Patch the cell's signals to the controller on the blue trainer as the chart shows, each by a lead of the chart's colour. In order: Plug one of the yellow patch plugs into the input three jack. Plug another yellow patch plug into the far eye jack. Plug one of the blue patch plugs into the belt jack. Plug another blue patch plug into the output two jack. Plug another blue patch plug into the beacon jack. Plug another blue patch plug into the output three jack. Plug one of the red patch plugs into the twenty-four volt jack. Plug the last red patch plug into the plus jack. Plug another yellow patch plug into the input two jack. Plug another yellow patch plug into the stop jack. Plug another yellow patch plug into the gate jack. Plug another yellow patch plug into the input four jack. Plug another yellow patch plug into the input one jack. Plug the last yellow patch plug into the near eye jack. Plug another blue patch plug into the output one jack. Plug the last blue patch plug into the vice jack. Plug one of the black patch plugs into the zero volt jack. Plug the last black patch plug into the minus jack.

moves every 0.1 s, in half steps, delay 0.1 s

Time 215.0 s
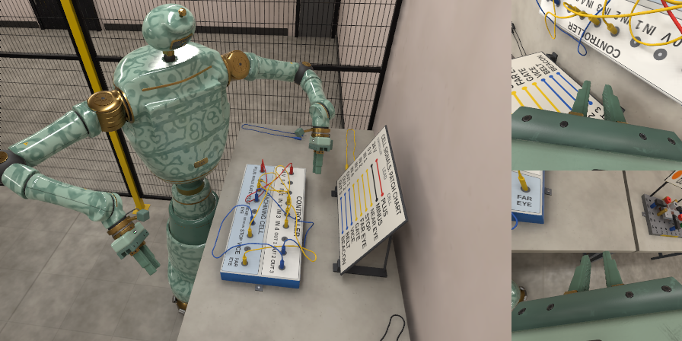C541 R425708388556570456496449414021e327650433 L550717493491582443482555581022e543668596

L558524569506454536500
L558522569506454536500
L559530571503454536500
L561542574503454536500
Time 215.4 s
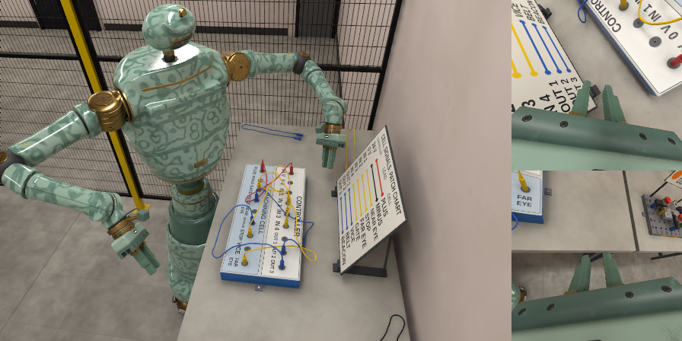C541 R425708388556570456496449414021e327650433 L563724508488581443442541570022e541661603

L561550574502454534500
L563550573499454534500
L564544574499454534500
L565536576498454532500
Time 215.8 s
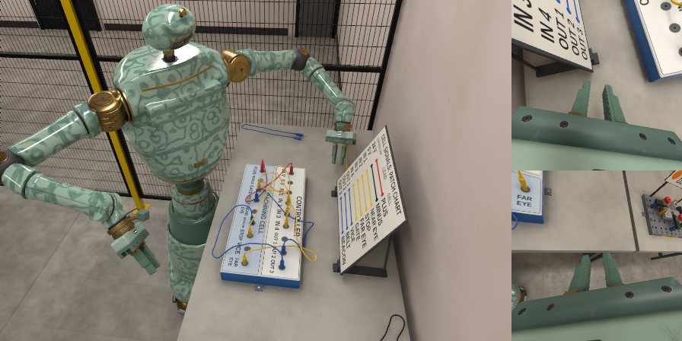C541 R425708388556570456496449414021e327650433 L577734524487578439413521545022e540660606

L558526566497462525500
L545518554498474520500
L525510529500486510500
hold
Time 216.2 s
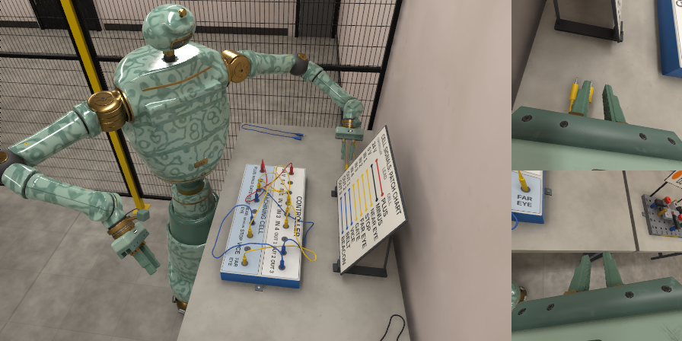C541 R425708388556570456496449414021e327650433 L589740538489574434402502519022e539665605

hold
hold
L500514497499502498500
L502528493499504498500
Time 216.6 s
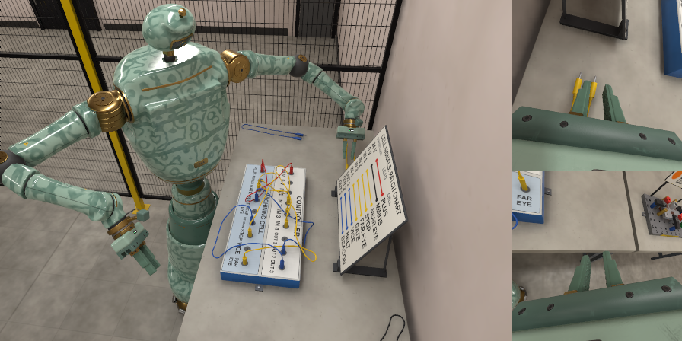C541 R425708388556570456496449414021e327650433 L590741539489574434401501517022e539667604

L502536493500504500500
L502538493500504500500
L499534496
L500524497
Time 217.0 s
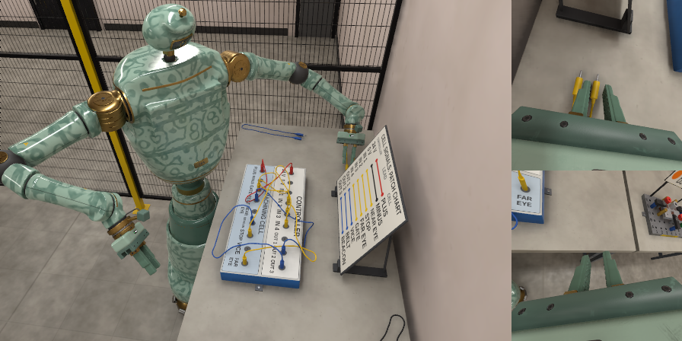C541 R425708388556570456496449414021e327650433 L590749538487574434402501520022e538675599

L500516500
L500512500
hold
L501504502500500500478
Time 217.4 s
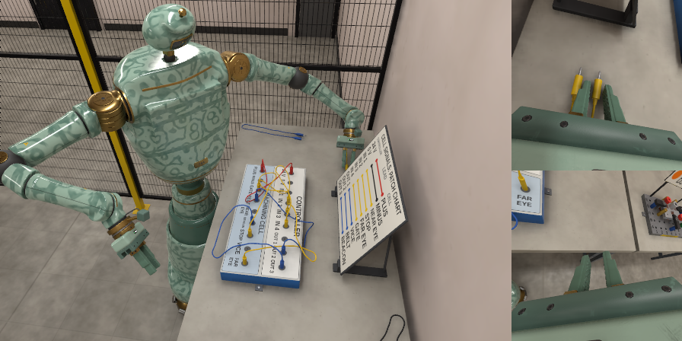C541 R425708388556570456496449414021e327650433 L590752538487574434402501520022e538677598

hold
hold
L498504501502500499500
hold
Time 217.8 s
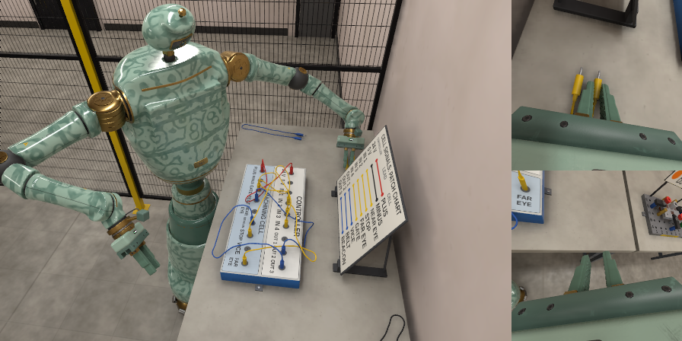C541 R425708388556570456496449414021e327650433 L590752538487574434402501520012e538677598

hold
L498470501
L498434501
L498400501
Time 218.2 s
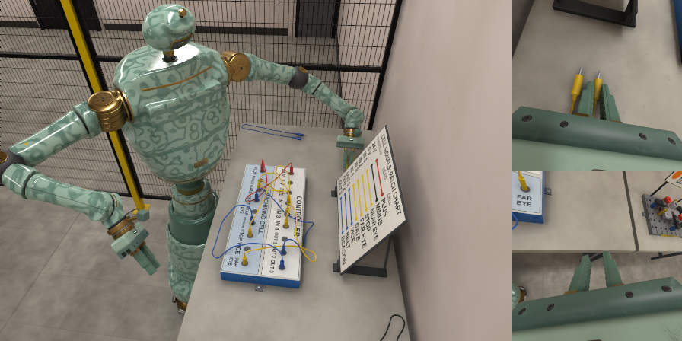C541 R425708388556570456496449414021e327650433 L590750538488574434402501520012e538675599

L496386501
L496380501
L496384501
L498400501
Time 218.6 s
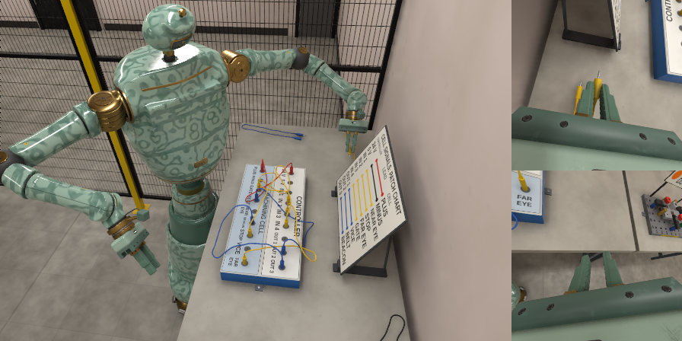C541 R425708388556570456496449414021e327650433 L590728538488574434402502520012e540656607

L498422501
L498454501498500501500
hold
hold
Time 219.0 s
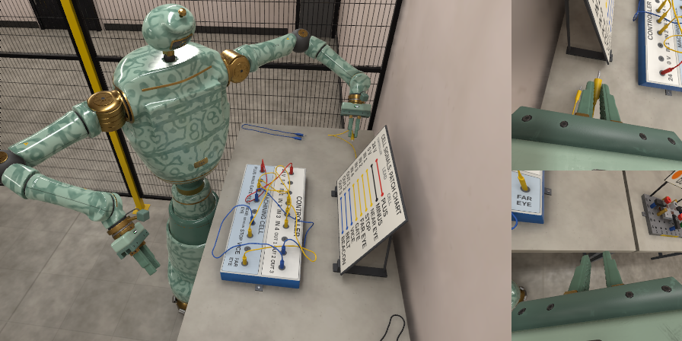C541 R425708388556570456496449414021e327650433 L590711538488574434402502520012e540640608

hold
hold
B500501500
B495505499
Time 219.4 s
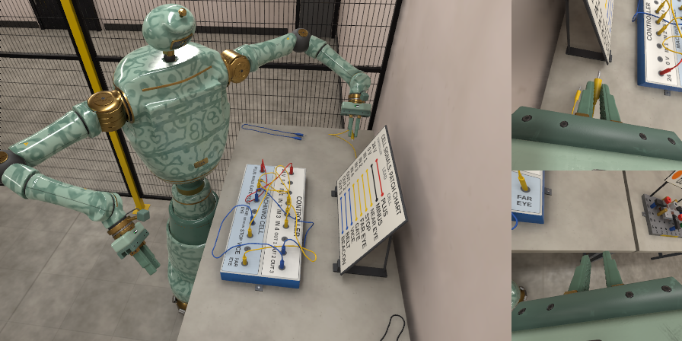C541 R425708388556570456496449414021e327650433 L590711538488574434402501520012e540640608

B488511498
B482518498
B477522498
B476523498
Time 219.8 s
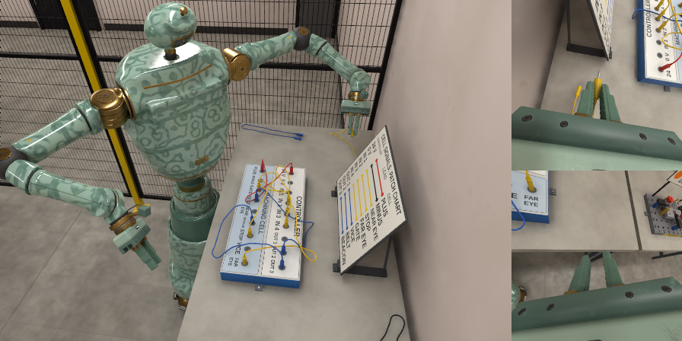C541 R425708394556570456496450414021e327650439 L591711543487574434402501521012e541640614

B480520498
B486513498
hold
hold
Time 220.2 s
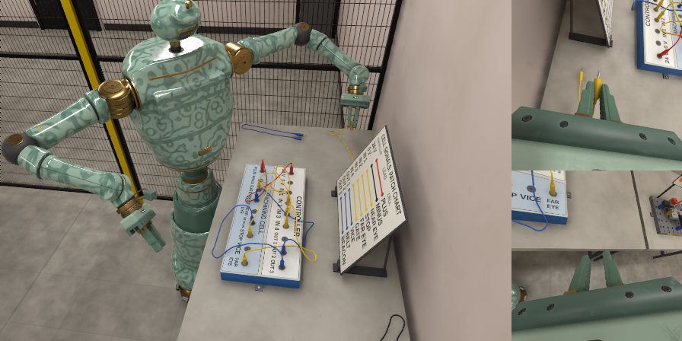C541 R426707407555570455495449414021e328650452 L592711555487574434402501521012e542640625

L499498496
hold
hold
hold
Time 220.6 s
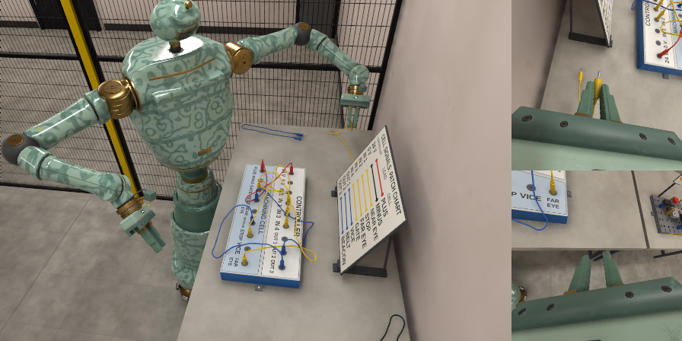C541 R426708406556570455495449414021e328650452 L592711554487574434402501521012e542640625

hold
hold
hold
L497500502
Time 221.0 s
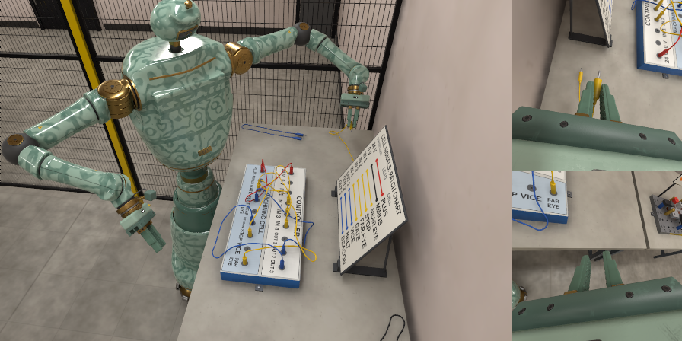C541 R426708406556570455495449414021e328650452 L592711554487574434402501521012e542640625

L476500509500502500500
L452502513499506496500
L428506503499522486500
L416510487500538477500
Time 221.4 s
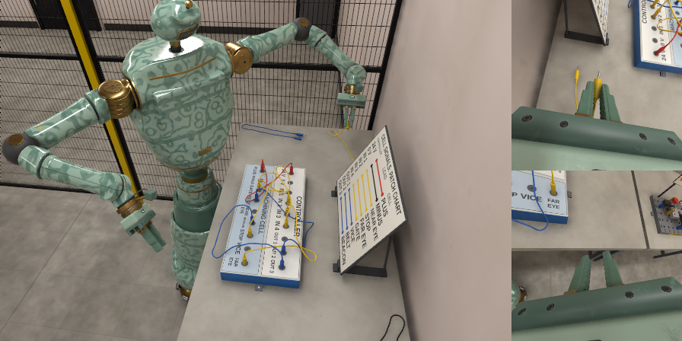C541 R426708406556570455495449414021e328650452 L585712556486574434403504525012e540631626

L422512475499548473500
L435514467496552470500
L445512462494552469500
L450512460494552469500
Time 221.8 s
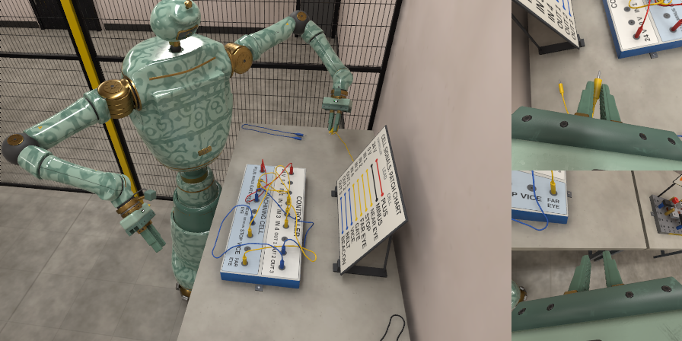C541 R426708406555570455495449414021e328650452 L571714551481577439418522553012e540629626

L453512460492552471500
L456508461491550469500
L459494458488550469500
L462478459488550469500
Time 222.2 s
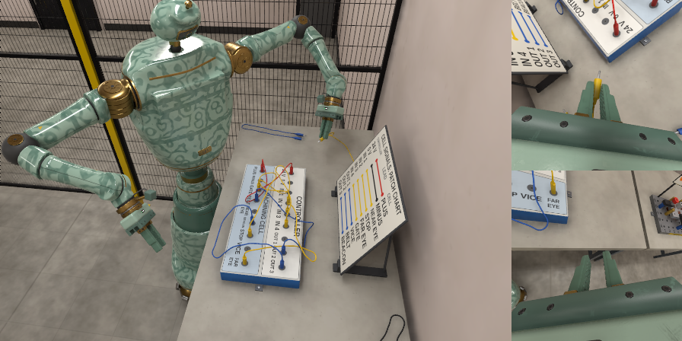C541 R426708406555570455495449414021e328650452 L561716542476578442450541576012e541634626

L463472460488550469500
L465474459486548470500
L466482458484548470500
L466490458482548468500
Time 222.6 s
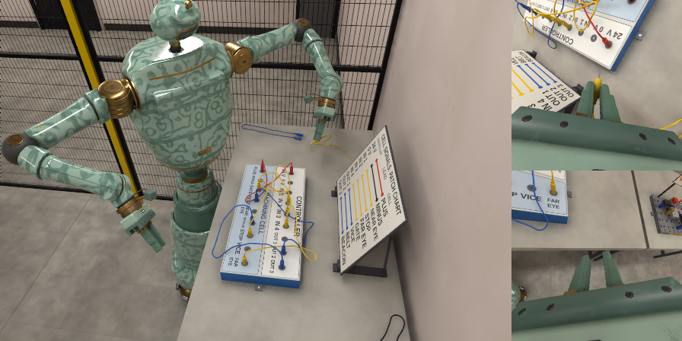C541 R426708406556570455495449414021e328650452 L553711533474579444492556583012e542637625

L468492459482548468500
L468492459482548468500
L469492458481548469500e503574485
L471492457480546468500e504562479
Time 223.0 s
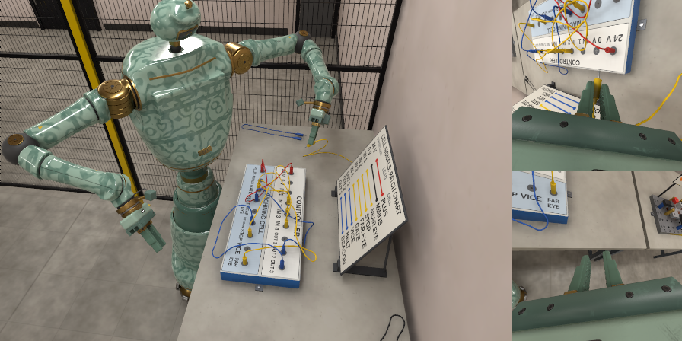C541 R426708406555570455495449414021e328650452 L545709523472578444540562567012e543655623

L469492458480546468500
L470494460480544468500
L470494460478544466500
L472494458475544466500
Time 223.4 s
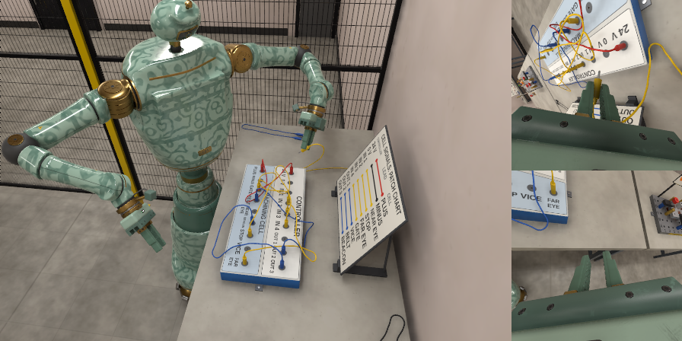C541 R426708406555570455495449414021e328650452 L540708515472577442569558543012e544663619

L472494458475544466500
L472494458475542466500
L472494458475542466500
L475496459474542464500
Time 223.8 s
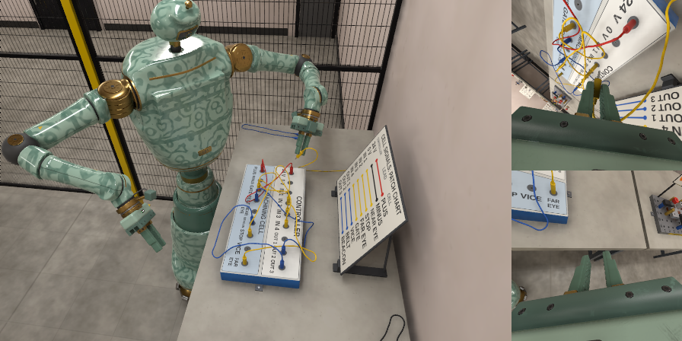C541 R426708406555570455495449414021e328650452 L533707505472573437592538503012e545672611

L475508459473540466500
L475526459474538467500
L477560462476532470500
L480588468480526475500
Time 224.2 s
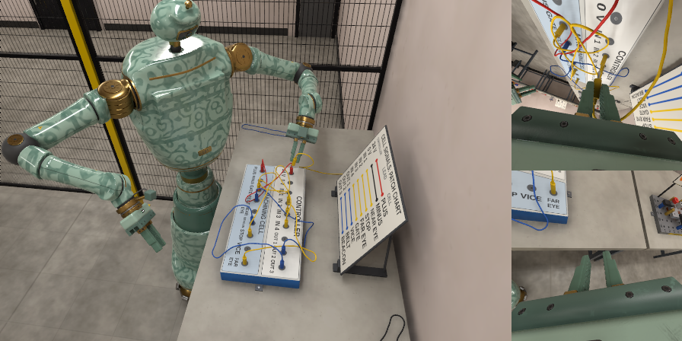C541 R426708406555570455495449414021e328650452 L528709497471568433595514474012e544678606

L488590482489514486500
L495572491495504494500
L499542498
L500516503500500500500
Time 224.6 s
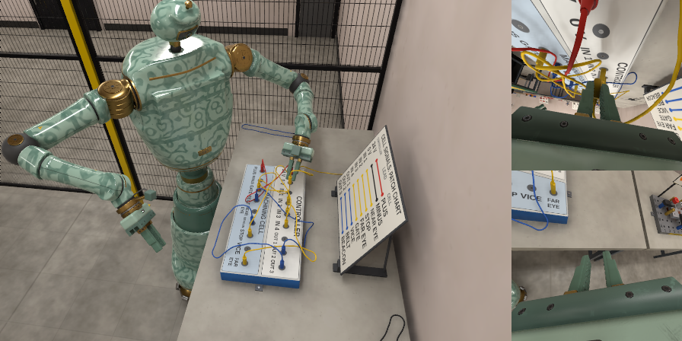C541 R426708406555570455495449414021e328650452 L525726492471565430592499461012e540687603

L500502503
hold
L500500500
L500508497502500499500
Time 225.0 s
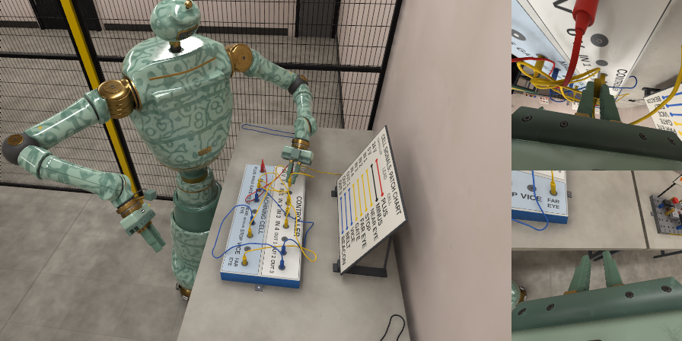C541 R426708406556570455495449414021e328650452 L525728492471565430592499461012e540688603

L501516494
L501516494
L499512498501500502500
L500510500
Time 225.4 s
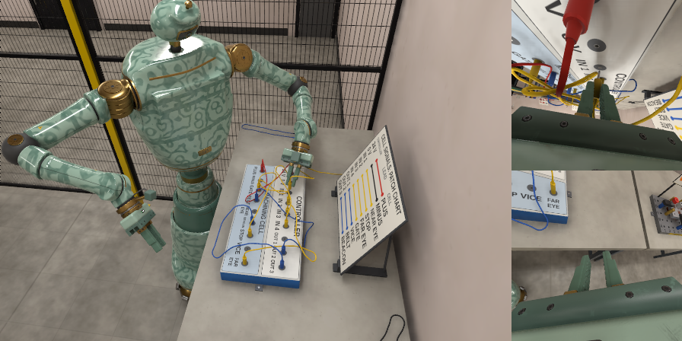C541 R426708406556570455495449414021e328650452 L525731491471566430592499461012e539689602

L501510502
L501510502
L498510501
hold
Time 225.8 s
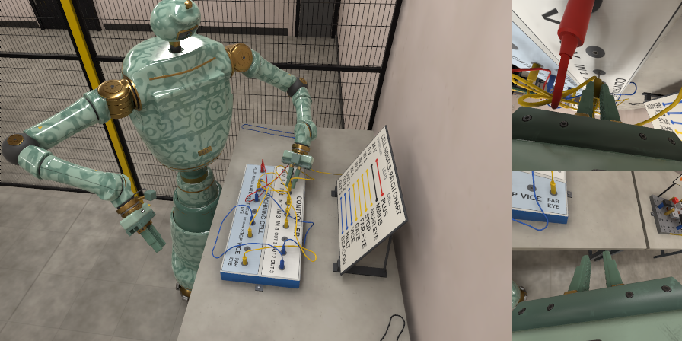C541 R426708406556570455495449414021e328650452 L525734491471566430592500461012e539690602

hold
hold
L501512502502500499500
L501518502503500498500
L501516502
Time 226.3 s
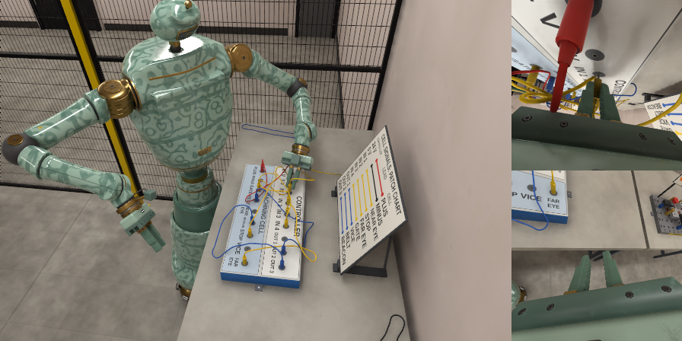C541 R425708406556570455495449414021e328650452 L525735491471566430592499461012e538691601

L501510502
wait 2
L501514502504500499500
L501518502
L501518502
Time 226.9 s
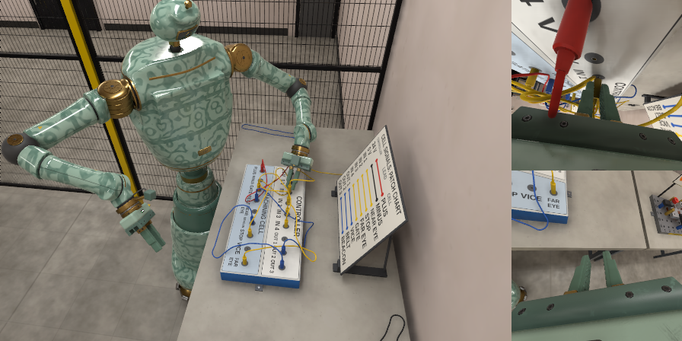C541 R425708406556570455495449414021e328650452 L525736491471566431592499461012e538691601

hold
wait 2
L501504502
L501500502500500500500
L501496502
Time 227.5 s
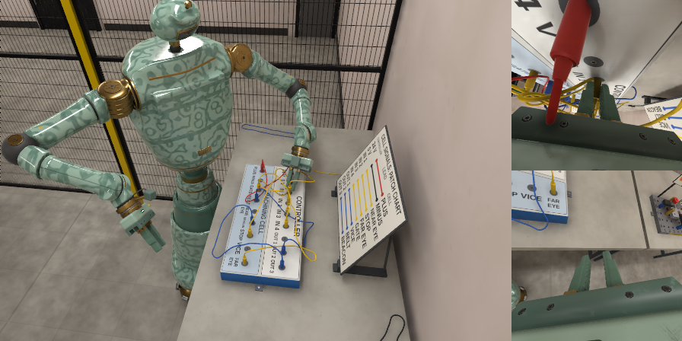C541 R425708406556570455495449414021e328650452 L525737491472567431592499461012e538691601

L501494502498500501500
hold
hold
hold
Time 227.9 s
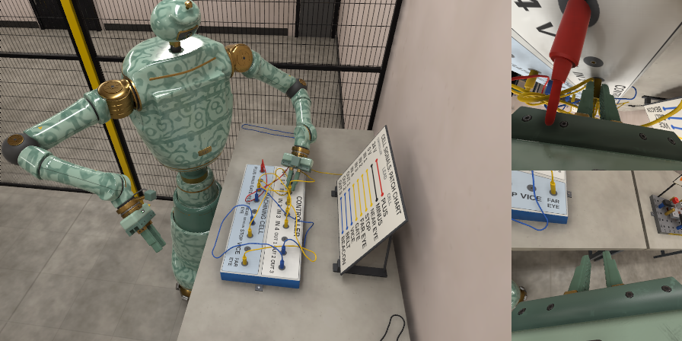C541 R426708406556570455495449414021e328650452 L525737491471566431592500461012e538691601

L501498502500500500510
hold
hold
hold
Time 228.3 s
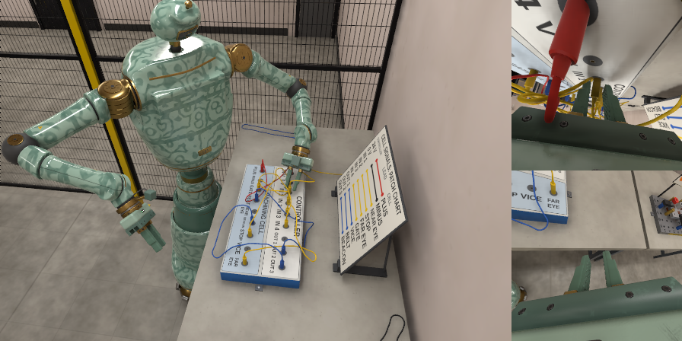C541 R426708406556570455495449414021e328650452 L525736491471566431592500461022e538691601

L500496503
L506478521
L514456540
L516432543
L513414536
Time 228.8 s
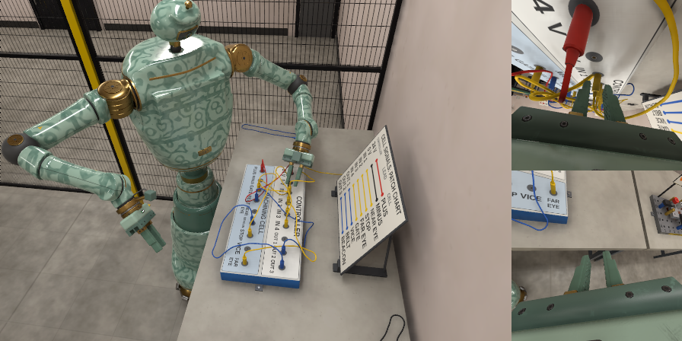C541 R426708406556570455495449414021e328650452 L527732495471566431592499461022e540687605

L511406527
L509406524
L506418518
L503436510
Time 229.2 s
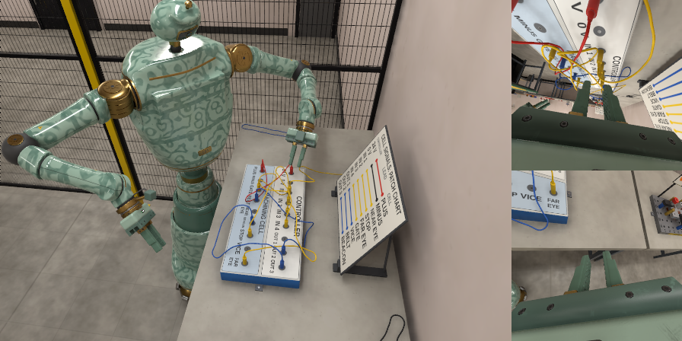C541 R426708406556570455495449414021e328650452 L530713502471566431592499461022e544674612

L501464504
L501488502
hold
hold
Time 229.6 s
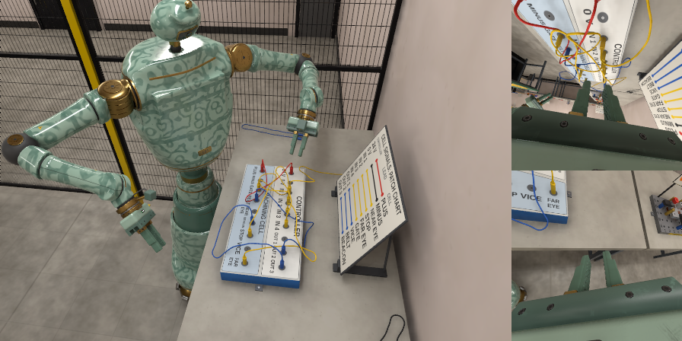C541 R426708406556570455495449414021e328650452 L530704503471566431592499461022e545669614

B500499501
B503492508
B507480520
B512466533
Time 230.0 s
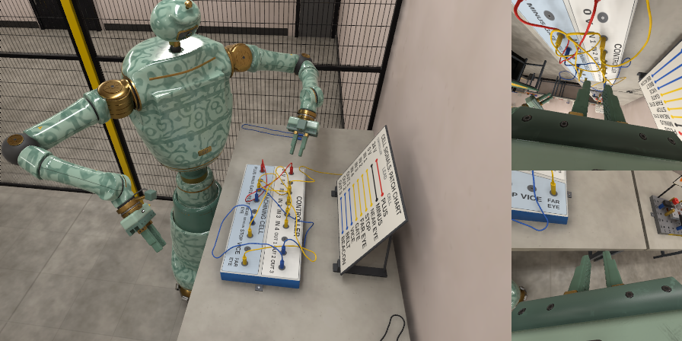C541 R427707406556570456496449414021e328650450 L530704504471566430592500462022e543669614

B516455543
B519449549
B520447551
B519450549
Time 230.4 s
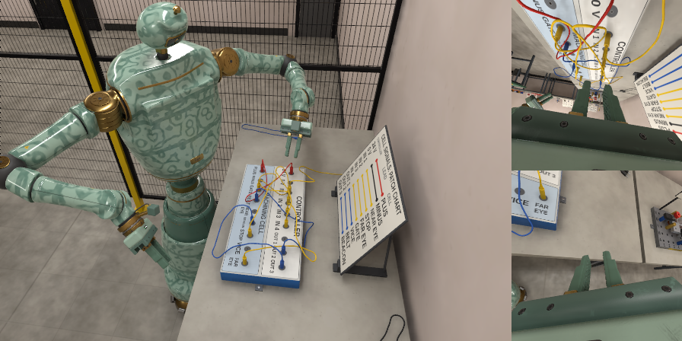C541 R434708391561570463506449414021e331650424 L525704500480566428596499473022e526669612

B516457542
B512468531
B506482517
hold
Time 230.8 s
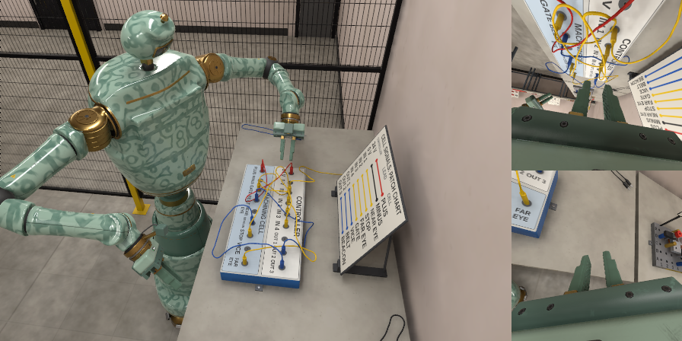C541 R444708376565570471517450415021e339650397 L521704496489566426599499485022e508669608

hold
hold
hold
hold
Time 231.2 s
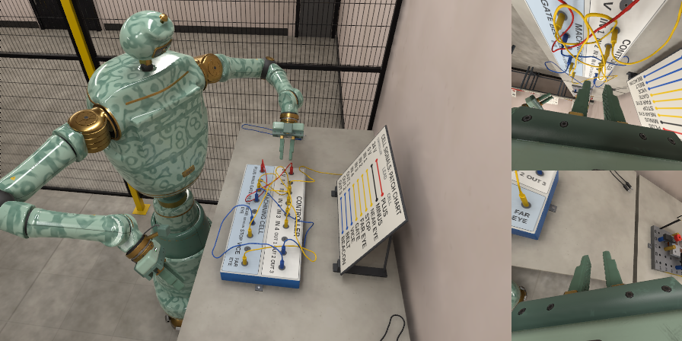C541 R445707376565570471517449416021e339650395 L521704497490566425599500486022e506669607

hold
hold
hold
hold
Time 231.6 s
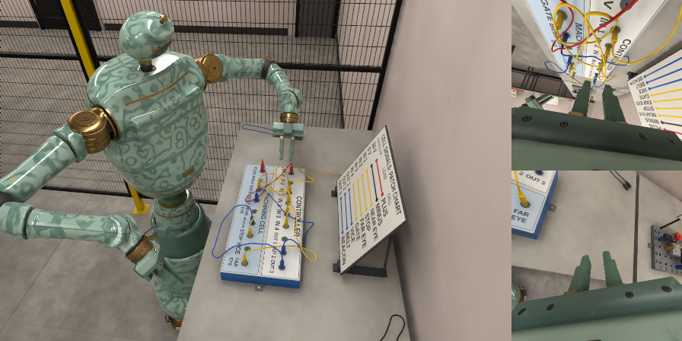C541 R445708376565570471517449416021e339650395 L521704497490566426599500486022e506669607

L528514516500504484513
L557526536502506468500
L573528547504510453500
L581522548509514444500
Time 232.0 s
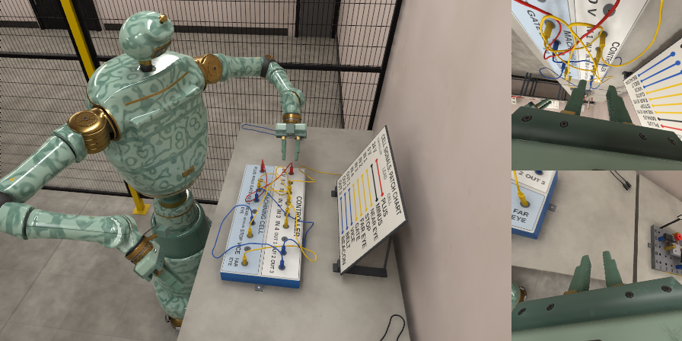C541 R445708376565570471517449416021e339650395 L529708502498568426597484483035e505665611

L583512547514516440500
L580502546518518442500
L576502544522520444500
L576510542526520446500
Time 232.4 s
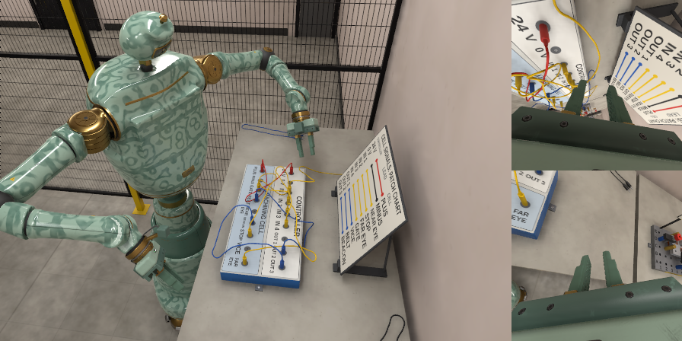C541 R445708376565570471517449416021e339650395 L546710511519572433579448467035e505660613

L575524540529522449500
L574538538531524450500
L573546537534524453500
L571554535538524455500
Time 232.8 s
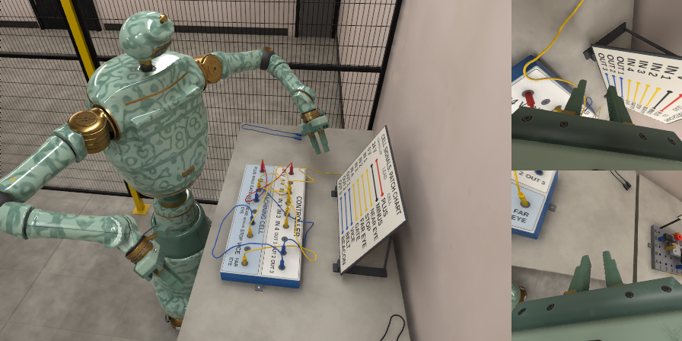C541 R445708376565570471517449416021e339650395 L560715519535574443552434446035e505661612

L573560534539524456500
L573558531540526458500
L572540530543526461500
L574520528544526462500
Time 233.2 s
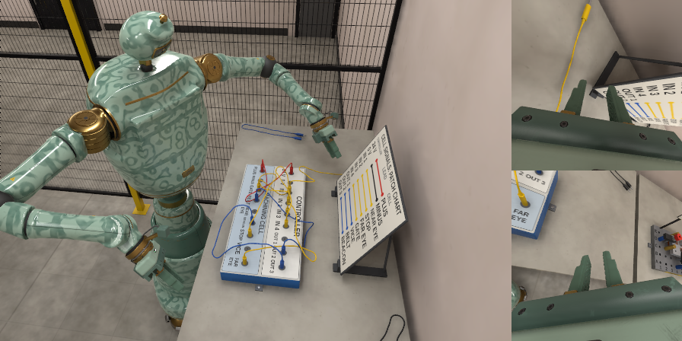C541 R445708376565570471517449416021e339650395 L576727526550574456518441421035e507669607

L575514527545526467500
L580518526546528468500
L586528521549528469500
L591538515546526471500
